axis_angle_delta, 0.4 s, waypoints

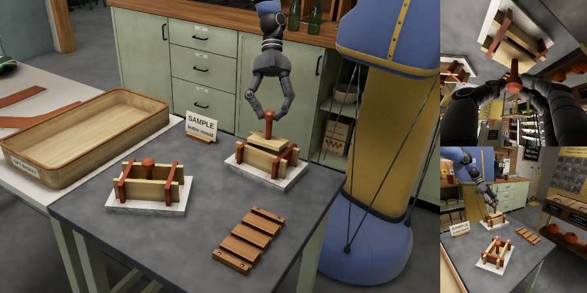R 694 -9 988, 42 44 -79, -72 70 1, 23, tips 0 -24 176, 15 22 178, -15 20 177. Camera 1431 639 1493, -55 -64 -54, -76 64 1

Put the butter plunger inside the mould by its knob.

position: 0.1 0.0 -0.8; rotation: -0.43 0.81 -0.40 1.8; gripper: 0.8; thumb: 0.0 3.0 -1.4; index: 0.0 -2.5 -0.9; middle: 0.0 -2.2 -0.9
